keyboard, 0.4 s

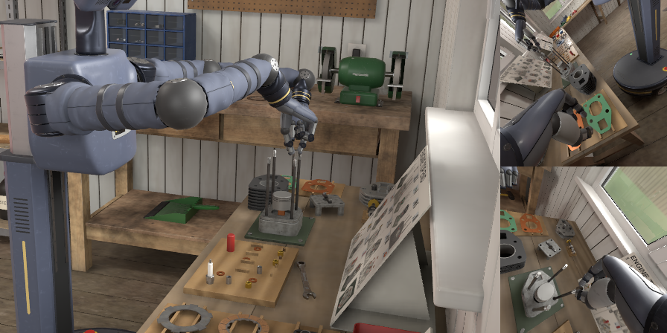R 125 393 1453, 0 100 0, 92 0 40, 0, tips 15 36 125, 16 57 125, 6 44 68, -10 41 60, -22 41 55. L 143 504 1905, -1 100 -4, 24 4 97, 10, tips 15 -29 125, 15 -65 126, 7 -44 74, -9 -40 66, -21 -39 59. Base. Camera 608, 1 29 96, 100 -4 0

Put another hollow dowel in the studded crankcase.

R> f1 s1 i1 l1
